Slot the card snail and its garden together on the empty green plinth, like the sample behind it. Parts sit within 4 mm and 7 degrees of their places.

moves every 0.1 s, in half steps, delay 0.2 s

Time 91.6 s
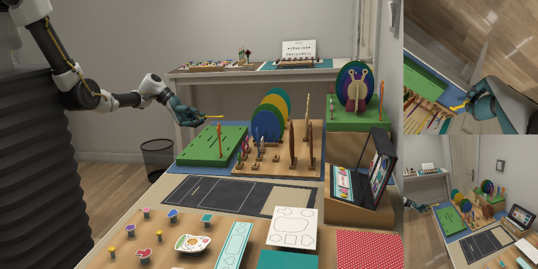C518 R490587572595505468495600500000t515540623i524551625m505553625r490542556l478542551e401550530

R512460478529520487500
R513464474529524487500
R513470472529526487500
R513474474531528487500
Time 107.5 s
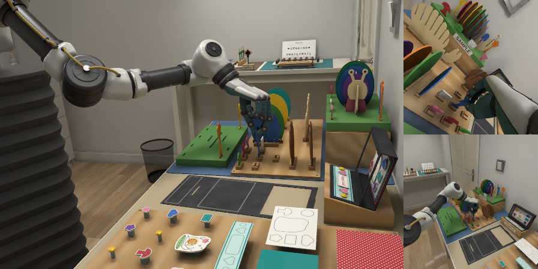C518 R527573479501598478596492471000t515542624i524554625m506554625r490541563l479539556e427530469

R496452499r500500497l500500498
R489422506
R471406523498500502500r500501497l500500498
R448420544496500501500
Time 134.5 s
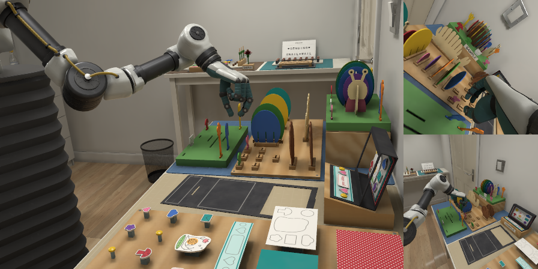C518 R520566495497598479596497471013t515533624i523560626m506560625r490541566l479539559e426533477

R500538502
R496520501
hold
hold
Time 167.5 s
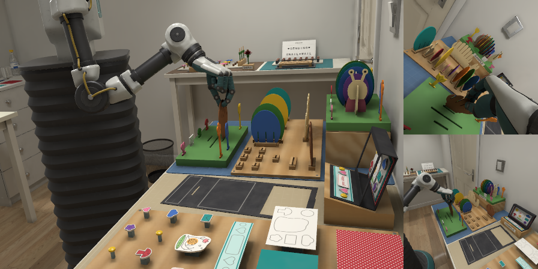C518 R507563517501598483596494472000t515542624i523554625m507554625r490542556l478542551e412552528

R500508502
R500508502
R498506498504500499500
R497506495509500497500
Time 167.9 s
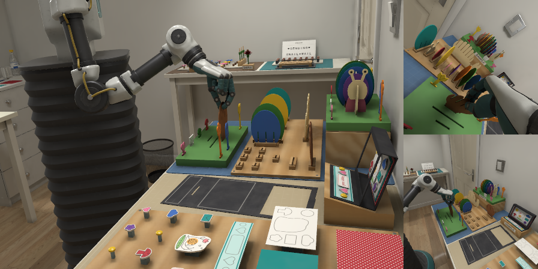C518 R507565518501599483596494472000t515542624i523554625m507554625r490542556l478542551e412552528

R497504491509500497500
R497504493509500497500
R496506497506500499500t502521491m498488494
R498508500
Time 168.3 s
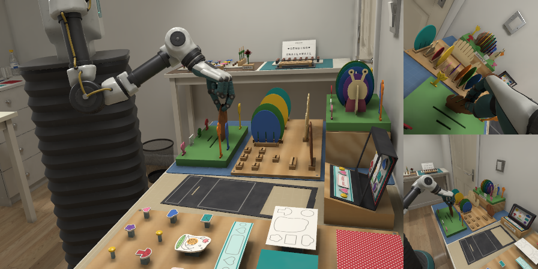C518 R507566516502599488596494471000t515542624i523554625m507554625r490542556l478542551e410551522

R500510502
R500510502
R500508502
hold
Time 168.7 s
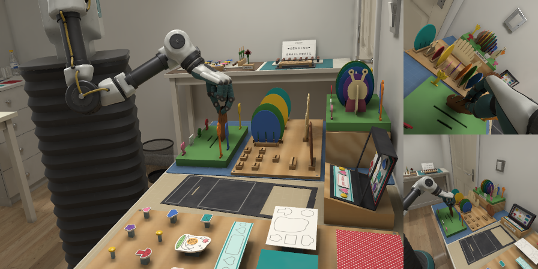C518 R507568516503599490596494471000t514542624i523554625m505554625r490542556l478542551e408551521

hold
R500498502
hold
hold
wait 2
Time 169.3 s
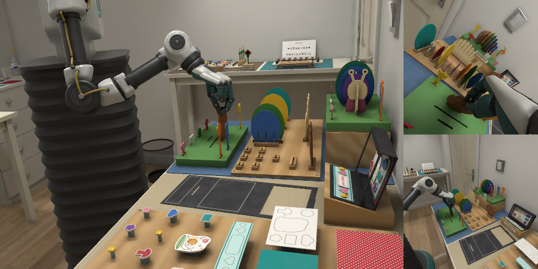C518 R507568516503599490596494471000t514542624i523554625m504554625r490542556l478542551e408551521

hold
Rt502514495i499494498m501493497
Rt500503499i500498499m500498499
Rt500498500i500501500m499501500
Rt500497500i500504500m499504500
Rt500493500i500506500m500506500r500500501l500500501
Rt500493500i500506500m501506500r500500503l501498503
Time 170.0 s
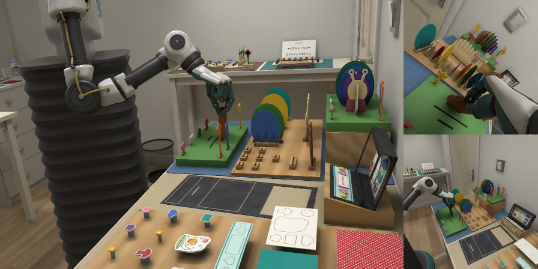C518 R507568516502599490596495471002t514539624i523556625m504556625r490542556l478542551e408551521

Ri500502500m501503500r500499503l500499503
Rt501498500m501500500r500498506l501498505
R502488502l500499503
R502462500m501500500r500500504l500500503
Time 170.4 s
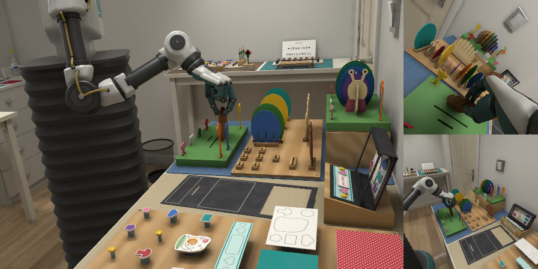C518 R507568516502599490596495471013t514533624i523560625m505561625r490541560l478540555e408551521

R512442490r500500502l500500502
R539444462r500500502
R564460436500500498500
R582480417498500498500r500500502l501500501
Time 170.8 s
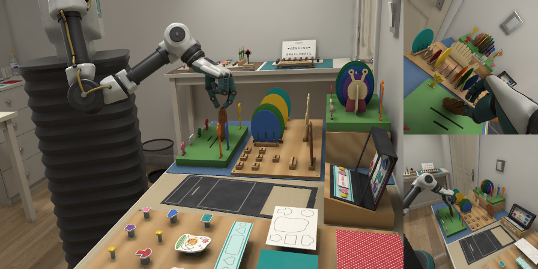C518 R509560513503599490596494471013t515533624i523560625m506561625r490541565l478539558e414548516

R584492413
R586496414
R586494414
R587494412498500498500
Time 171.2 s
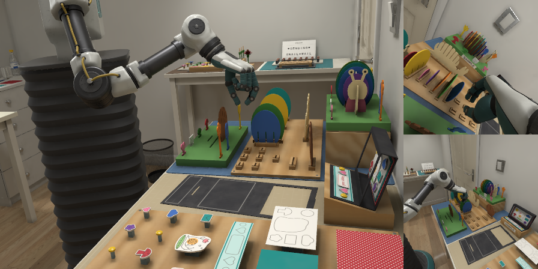C518 R525558496503599489596494471013t515533624i523560625m506561625r490540566l479539559e425539502

R587496412
R587496412496500497500
R584496415
R579496423
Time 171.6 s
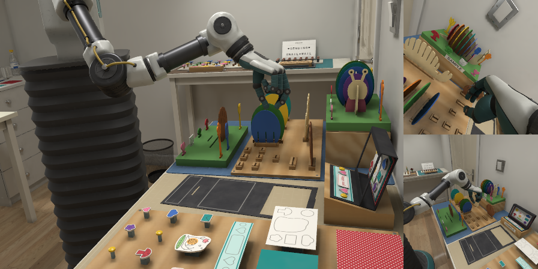C518 R542557478503599489595493471013t515533624i523560625m506561625r490541566l479539559e440531501

R566500435499500496500
R544510457
R525516476
R509512494
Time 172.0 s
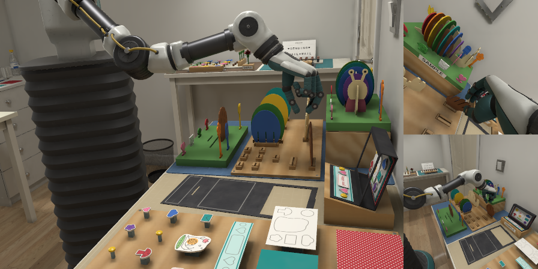C518 R555558464505599489595492471013t515533624i523560625m506561625r490541566l479539559e455522504

R502504500
R499500504498500500500
hold
hold
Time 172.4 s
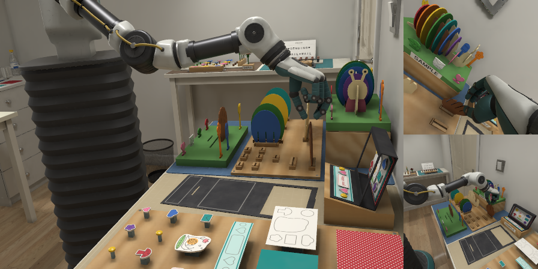C518 R557560463505599488595492471013t515533624i523560625m506561625r490541566l479539559e457520506

R496496501
R496496501
hold
hold
hold
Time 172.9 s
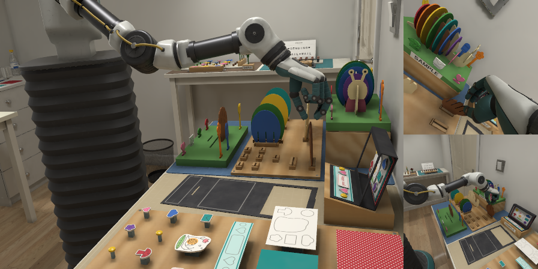C518 R557561463505599488595492471013t515533624i523560625m506561625r490541566l479539559e457520506

hold
hold
R496494501
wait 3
R495512503
R496526501
R495534503500500502500
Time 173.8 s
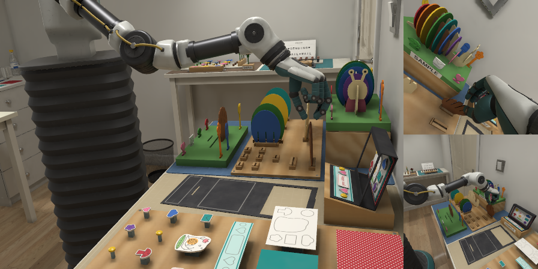C518 R557560463505599488595492471013t515533624i523560625m506561625r490541566l479539559e457521506

R498528502
R498516502
hold
hold
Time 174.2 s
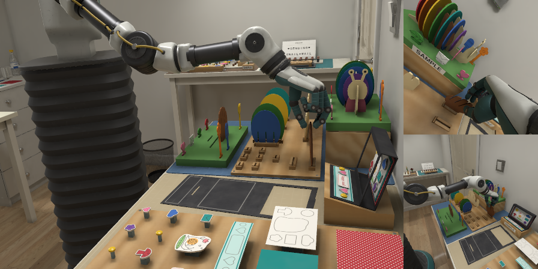C518 R557567463504599488595492471013t515533624i523560625m506561625r490541566l479539559e457521507

hold
Rt500505500i500496500m500495500
hold
Rt500505500i500496500m500495500
Rt500505500i500496500m500495500
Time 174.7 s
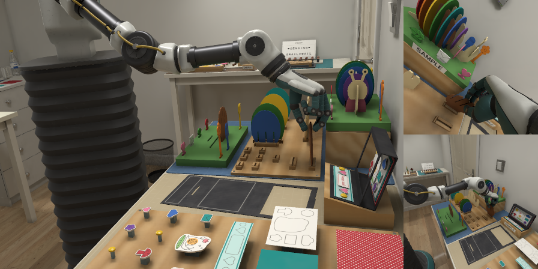C518 R556568463504599488595492471006t515536625i523557625m506557625r490541566l479539559e457521507

Rt500505500i500496500m500495500
Rt500503500i500495500m500496500
Rt500506498i500498499m500497498r500500499
Rt501515494i499495497m499494496r500500497l500500498
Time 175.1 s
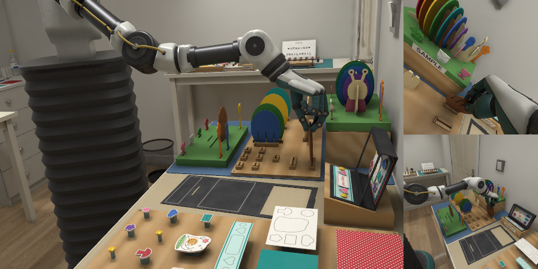C518 R557567463504599488595492471000t515539625i524554626m506553626r490541566l479539559e457521507

Rt503524490i498492496m499491494
Rt503523490i497491496m499490494r500500497l500500497
Ri497490496m499489494r500500497
Rl501501498
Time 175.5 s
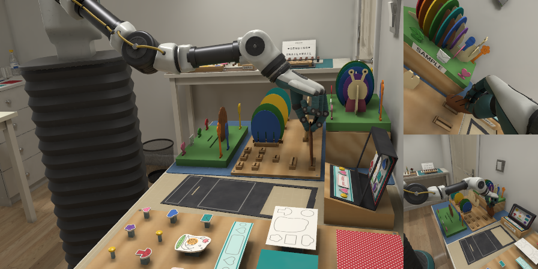C518 R557568463504599488595492471000t515541624i524554625m506553625r490540563l479539557e458521507

Rr500500497l501501498
Rl500501498
Rr499500497l500500498
R495492503
R490472508r500501498l500501498
R481452515
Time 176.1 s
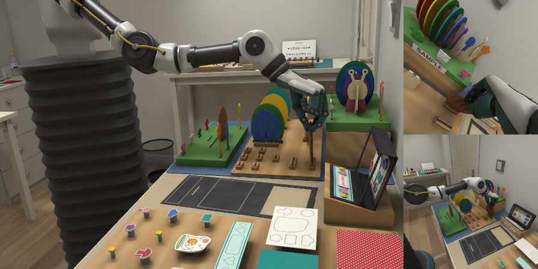C518 R557568463504599488595492471000t515541624i523554625m506553625r490540559l479540553e457521507

R462446534
R444452551498500500500r499501499l500501499
R429456569
R420452575498500502500
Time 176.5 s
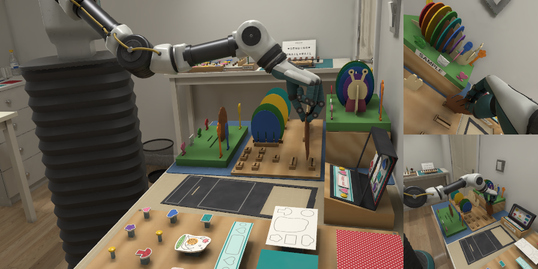C518 R552560467505599488595492471000t515541624i523554625m506553625r490541557l478542552e449526503

R415450580r500501499
R414450582498500502500
R414450582
R414450582497500504500
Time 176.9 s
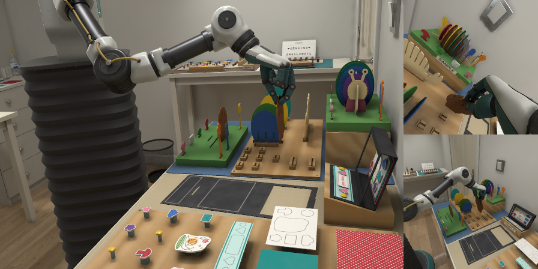C518 R537551481505599486595491471000t515541624i523554625m506553625r490542556l478542551e434532498

R414448582
R414448584
R416450583500500502500
R416450583497500504500
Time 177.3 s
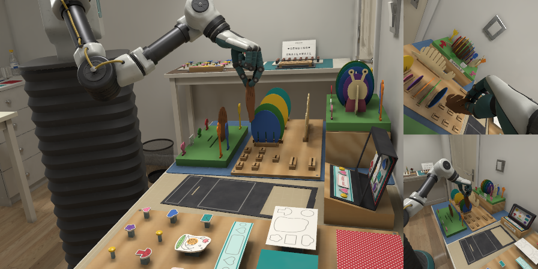C518 R521542497504599484595491471000t515541624i523554625m506553625r490543556l478542551e427536498

R416464583
R416488585
R430530573498500502500
R455574549
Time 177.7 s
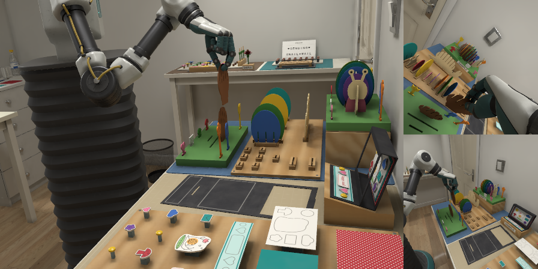C518 R505534512503598483595492471000t515541624i523554625m506553625r490543556l478542551e425546517

R477602524
R490610508
R498594502
R500572502
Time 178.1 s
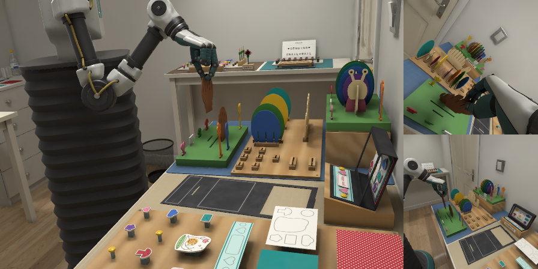C518 R497549521503598482595492471000t515541624i523554625m506553625r490543556l478542551e409553532

R501544504t502521491
R501520504
R501506504
hold
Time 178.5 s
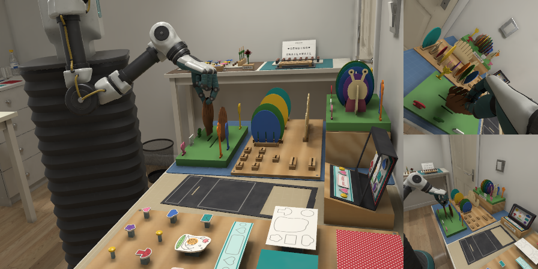C518 R497562520503598482595492471000t515541624i523554625m506553625r490543556l478542551e402554533

R500498502
hold
hold
hold
hold
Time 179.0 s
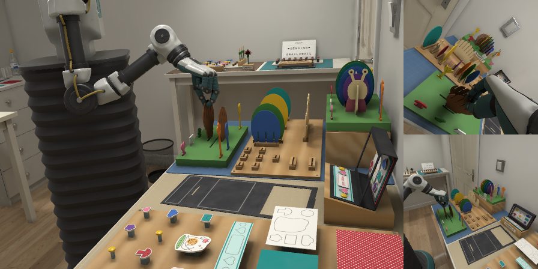C518 R497562521503598482595492471000t515541624i523554625m506553625r490543556l478542551e402554533

hold
hold
hold
R504498503
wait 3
R500498502500498502500
R500500502502496502500
R500502502503492505500
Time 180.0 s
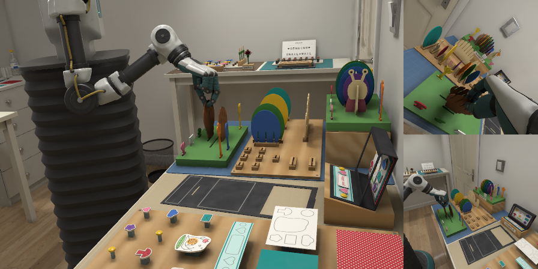C518 R497563521502598482596492472000t515541624i523554625m506553625r490543556l478542551e402554533

R500504502
R500506502
R502508502
R502508502502500500500
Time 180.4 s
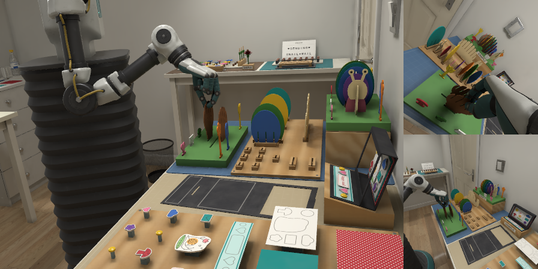C518 R497564520501599483597495475000t515541624i523554625m506553625r490543556l478542551e402553530

R500506500504500499500
R497506495507500497500
R495504491509500497500
R497504491509500497500
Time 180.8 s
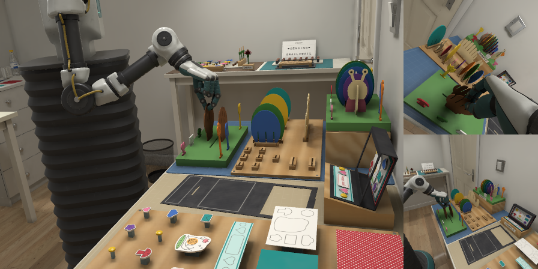C518 R497565520502599486597495475000t515541624i523554625m506553625r490543556l478542551e401552527

R499506496506500499500
R500510502t502521491i498489495
R499510504
R499510504
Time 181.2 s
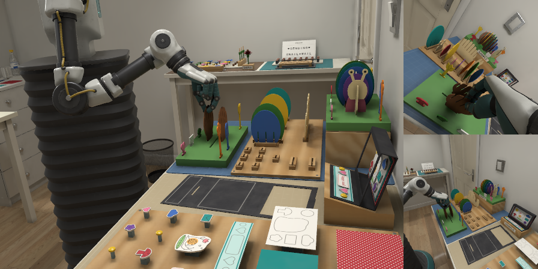C518 R497567519503599490597495475000t515541624i523554625m506553625r490543556l478542551e399551520

hold
R502504502
hold
R502498502
hold
